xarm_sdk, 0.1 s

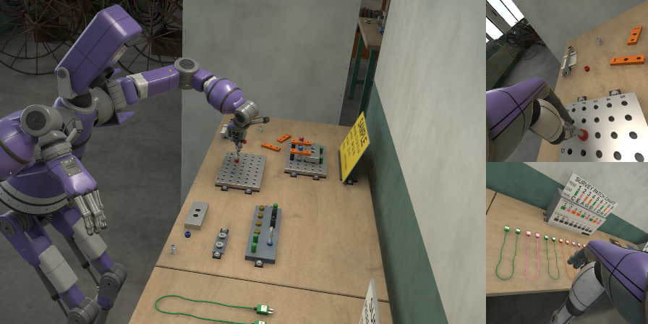R 375 -407 318, 0 0 -100, 92 -38 0, 96, tips 15 -12 123, 21 106 124, 4 106 125, -13 107 122. L 449 483 89, 0 0 -100, 60 -80 0, 0, tips 16 -37 124, 16 -57 125, 6 -43 73, -10 -40 65. Base. Camera 939 -1139 954, -24 84 -48, 95 31 7
right.set_servo_cartesian([375.2, -406.6, 318.2, -180.0, -0.3, 67.5])
right.set_gripper_position(850)
right.move_thumb(15.0, -12.1, 123.1)
right.move_index(21.1, 105.7, 124.2)
right.move_middle(4.0, 106.3, 125.3)
right.move_ring(-12.5, 106.7, 121.6)
left.set_servo_cartesian([449.3, 482.6, 88.6, -179.9, -0.1, 37.2])
left.set_gripper_position(0)
left.move_thumb(15.8, -36.6, 124.1)
left.move_index(16.1, -56.6, 125.2)
left.move_middle(5.8, -43.4, 73.2)
left.move_ring(-10.1, -40.5, 64.7)
base.move(0.0, 0.0, 0.0)

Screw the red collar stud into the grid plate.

right.set_servo_cartesian([374.9, -406.3, 318.4, -180.0, -0.3, 67.5])
right.move_thumb(14.9, -12.0, 123.1)
left.set_servo_cartesian([448.8, 481.7, 88.6, -179.9, -0.1, 11.2])
left.set_gripper_position(2)
left.move_thumb(16.3, -51.8, 118.4)
left.move_index(18.8, -42.4, 119.6)
left.move_middle(6.8, -43.4, 70.2)
left.move_ring(-10.1, -40.5, 61.7)
